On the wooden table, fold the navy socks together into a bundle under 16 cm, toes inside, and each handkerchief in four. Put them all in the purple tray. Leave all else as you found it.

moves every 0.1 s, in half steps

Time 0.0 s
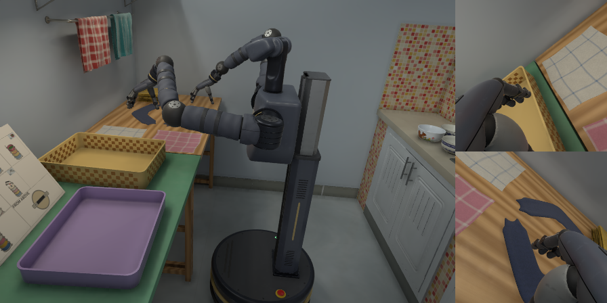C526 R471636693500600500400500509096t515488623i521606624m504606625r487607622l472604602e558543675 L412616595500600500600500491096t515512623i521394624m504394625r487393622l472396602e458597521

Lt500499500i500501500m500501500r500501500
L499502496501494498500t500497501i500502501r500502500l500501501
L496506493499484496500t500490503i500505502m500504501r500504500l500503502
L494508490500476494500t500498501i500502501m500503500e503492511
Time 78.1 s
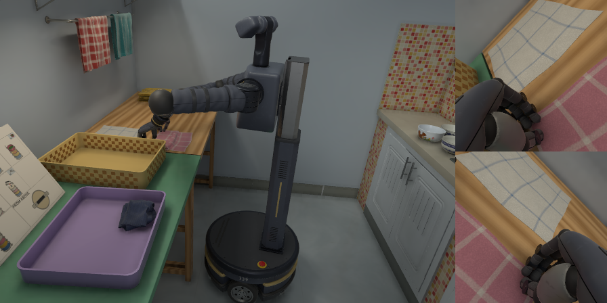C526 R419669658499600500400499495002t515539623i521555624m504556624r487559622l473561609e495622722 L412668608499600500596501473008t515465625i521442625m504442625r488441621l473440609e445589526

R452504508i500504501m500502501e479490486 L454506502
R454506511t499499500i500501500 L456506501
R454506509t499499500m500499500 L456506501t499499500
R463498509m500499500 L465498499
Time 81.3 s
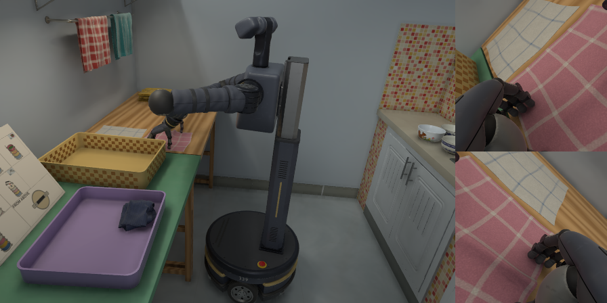C526 R435668657499600500400499502065t514507625i521586625m504586625r487587621l472589609e501623727 L427668607498600500596501473065t514494625i521414625m504414625r488413622l473412609e446589525

Lt501499500
hold
Rt501501500
R500506500t501503500i500498500m500498500r500498500l500498500 L501506498t502499500
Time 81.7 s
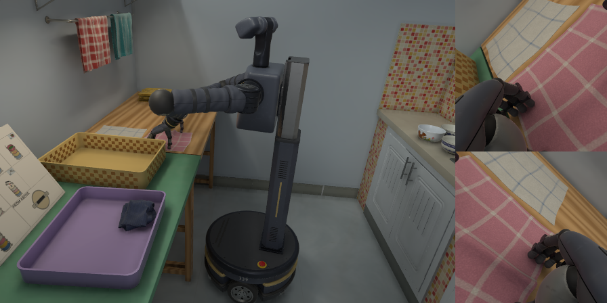C526 R435668657499600500400499502065t514507624i521586625m504586625r487587621l472588609e501623727 L427668607499600500596501473064t514493624i521414625m504414625r488413622l473412609e446589525

R498494499t501506500i500496500r500493500l500494500 L498494499
R494484500t501513500i500493500m500496500 L496484499t502499500m501500500
R485488500t501518499i500490500m500495500r500494500l500495500 L492490500
R482502499t500497500i500502500m500501500r500503500l500504500 L489504501t499500500
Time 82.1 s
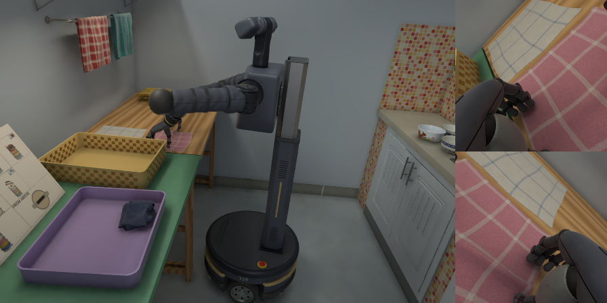C526 R433667657499600500400499502044t515521624i521578625m504582625r487580621l472582609e500623726 L426667606499600500596501474063t516492624i521414625m505414625r488413622l473412609e446588525

R485514500m500502500l500504500 L491514502
R492512500l500504500 L496510501m499500500
hold
R502500501t500497500 L500500500
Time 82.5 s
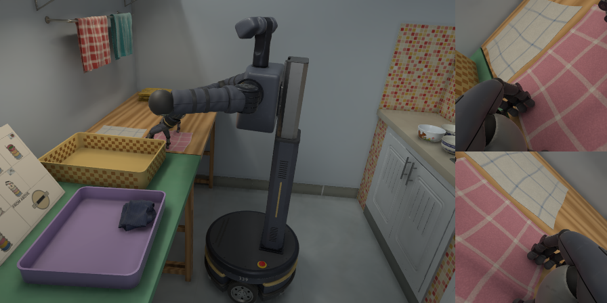C526 R431668657499600500400499502059t515511624i521584625m504584625r487584621l472587610e499623725 L425668607499600500596501473064t515493624i521414625m504414625r488413622l473412609e446589525

hold
Rt500498500
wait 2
R500504500 L501504498
R500508500t500504500i500496500m500496500r500496500l500497500 L501508498502500499500t500495500i500505500m500504500r500504500l500504500
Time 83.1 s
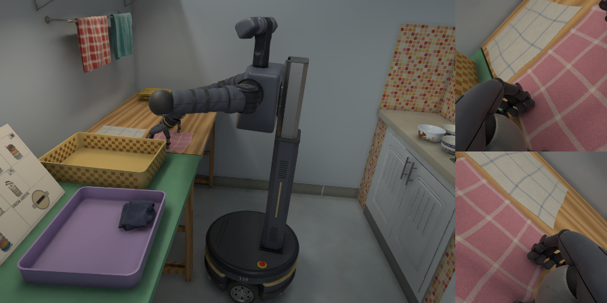C526 R431668657499600500400499502061t515509624i521584625m504584625r487584621l472587610e500623726 L425668607499600500596501473064t515493624i521414625m504414625r488413622l473412609e446589525

Rt500512500i500488500m500488500r500488500l500489500 Lt500488500i500513500m500512500r500511500l500512500
R500508500i500488500m500488500r500488500 Lt500488500r500512500l500512500
Rt500512500i500488500m500488500r500488500l500491499 Lt500488500i500512500m500512500r500512500l500511500
R498510501500498500500t501511500i500488500m500488500r500488500l500490499 L498510499t501489500i500512500m500512500r500513500l500511500
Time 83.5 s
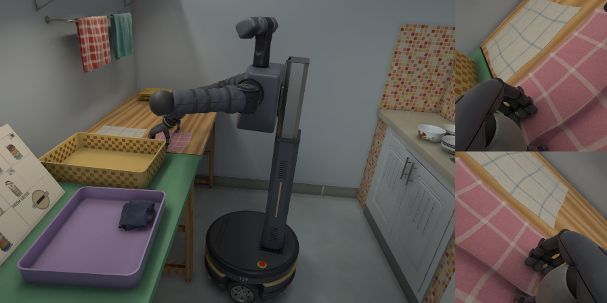C526 R431668657499600500400499502039t514517625i521570625m504571625r487570621l472574609e500623726 L426668607500600501596501473041t514484624i521429625m504427625r488427622l473426609e446589525

Rt501511500i500488500m500488500r500488500l500489500 Lt501490500i500512500m500512500r500513500l500511500
Rt501511500i500492500m500490500r500493500l500488500 Lt501489500i500511500m500512500r500512500l500511500
Rt501513500i500495500r500495500l501495500 Lt501488500i500505500m500505500r500506499l500505500
Ri500499500m500499500r500496500l501495500 Lt501487500i500504500m500505500r500504499l500504500
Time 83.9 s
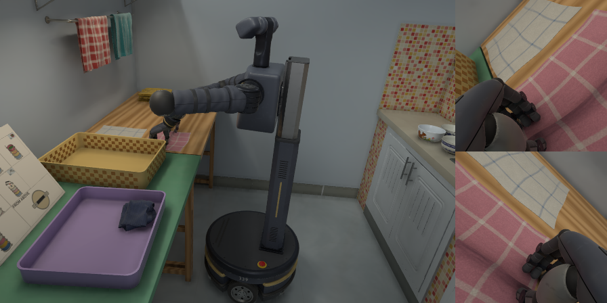C526 R432668657499600500400500501018t515527625i521560626m504559625r487561622l472563609e500623726 L426668607500600501596500473021t514475625i521440625m504439625r488440622l472437609e446589525

Rt501508498i500495499m500497499r500492500l500493500 Lt501494498i500503499m500502499r500506500l500507500
Rt501513495i500490497m500494498r500491500l500491500 Lt502489497i499508498m500505499r500508500l500508500
Rt502517494i499488497m500492498l500492500 Lt502484495i499512497m501507498r500508500l500508500
Rt501513496 Lt502484496
